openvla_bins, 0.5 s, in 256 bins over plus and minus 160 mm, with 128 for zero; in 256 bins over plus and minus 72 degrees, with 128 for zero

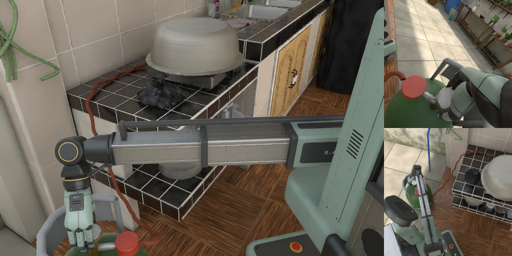R -266 280 801, -2 77 63, 16 63 -76, 52, tips 17 11 125, 21 78 125, 4 79 125, -12 71 121. Camera 1305, -1 -85 -53

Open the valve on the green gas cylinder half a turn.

129 128 128 128 128 128 168 130 92 136 128 152 132 127 145 131 128 135 128
